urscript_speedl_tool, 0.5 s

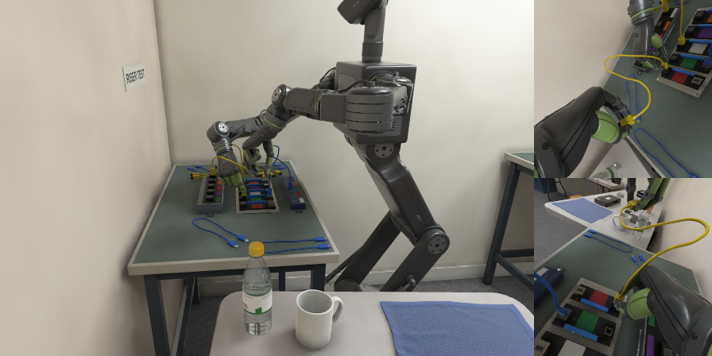R -88 475 1160, 34 94 2, 7 0 -100, 1, tips 15 36 124, 16 58 126, 6 46 62, -10 43 56, -22 41 51. L -19 351 986, 12 98 -18, 94 -17 -30, 12, tips 15 -32 125, 24 -59 125, 6 -59 125, -10 -43 56, -22 -42 51. Base. Camera 553, 0 35 94, 100 1 0

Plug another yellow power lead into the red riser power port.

speedl(in_tool([-0.021, 0.002, 0.029, -0.04, 0.02, 0.01]), a=5) # right
rq_move(255) # right
set_thumb([0.000, 0.000, 0.000]) # right
set_index([0.000, 0.000, 0.000]) # right
set_middle([0.000, 0.000, 0.000]) # right
set_ring([0.000, 0.000, 0.000]) # right
set_little([0.000, 0.000, 0.000]) # right
speedl(in_tool([0.000, 0.000, 0.000, 0.00, 0.00, 0.00]), a=5) # left
rq_move(255) # left
set_thumb([0.000, 0.000, 0.000]) # left
set_index([0.000, 0.000, 0.000]) # left
set_middle([0.000, 0.000, 0.000]) # left
set_ring([0.000, 0.000, 0.000]) # left
set_little([0.000, 0.000, 0.000]) # left
set_base([0.000, 0.000, 0.000])
